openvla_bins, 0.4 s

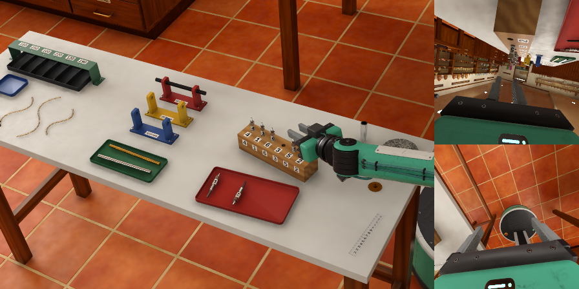R 423 -466 2102, 12 73 68, 65 -57 50, 110. L 206 -35 1861, -48 -31 82, -84 45 -32, 24. Camera 1398, -12 -73 -68

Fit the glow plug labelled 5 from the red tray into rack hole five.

128 128 128 128 128 128 255 133 117 101 128 128 128 57
